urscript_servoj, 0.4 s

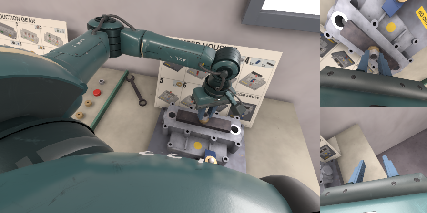R joints 62 82 -77 133 -142 55 63, 452 -296 1053, 70 7 -71, 9 -100 -1, 47. L joints 77 35 -88 106 -103 87 -57, 422 115 985, 0 1 -100, -78 62 0, 23. Torso joints 499. Base. Head 38 52. Camera 88 46 1420, 49 38 -79, 62 -79 0
servoj([1.0735, 1.4255, -1.3394, 2.3275, -2.4817, 0.9518, 1.0928]) # right
rq_move(147) # right
servoj([1.3353, 0.6116, -1.5443, 1.8547, -1.7900, 1.5262, -0.9996]) # left
rq_move(201) # left
set_torso([0.499])
set_base([0.000, 0.000, 0.0000])
set_head([0.6647, 0.9065])

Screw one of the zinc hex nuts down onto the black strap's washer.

servoj([1.0734, 1.4268, -1.3394, 2.3296, -2.4827, 0.9519, 1.0939]) # right
servoj([1.3749, 0.6116, -1.5891, 1.8557, -1.7585, 1.5001, -1.8772]) # left
rq_move(255) # left
